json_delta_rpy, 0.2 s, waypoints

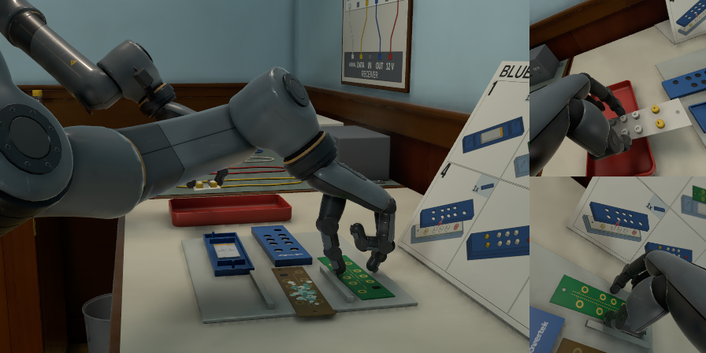R 562 -124 24, 1 0 -100, 97 -26 0, 14, tips 17 25 123, 25 67 125, 6 44 75, -13 40 67. L 442 213 75, 3 -29 -96, -100 -9 0, 15, tips 16 -24 123, 25 -69 125, 6 -44 67, -13 -41 60. Camera 230 -805 275, 29 94 -19, 95 -30 0

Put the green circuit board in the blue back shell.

{"right": {"position": {"x": 0.0, "y": -1.1, "z": -5.5}, "rotation": {"roll": 0.1, "pitch": 0.1, "yaw": -0.6}, "thumb": {"thumb_x": -0.9, "thumb_y": -0.3, "thumb_z": -0.6}, "index": {"index_x": 0.0, "index_y": 1.2, "index_z": 0.1}, "middle": {"middle_x": 0.0, "middle_y": 0.2, "middle_z": -0.9}, "ring": {"ring_x": -0.1, "ring_y": 0.2, "ring_z": 0.3}}, "left": {"position": {"x": -0.4, "y": -0.8, "z": -0.2}, "rotation": {"roll": 0.9, "pitch": 0.1, "yaw": 0.1}, "grip": 0.00, "thumb": {"thumb_x": 0.9, "thumb_y": -4.9, "thumb_z": -0.9}, "index": {"index_x": -0.9, "index_y": 5.3, "index_z": -1.1}, "middle": {"middle_x": 0.0, "middle_y": 0.0, "middle_z": 0.8}, "ring": {"ring_x": 0.1, "ring_y": 0.0, "ring_z": -0.1}}}
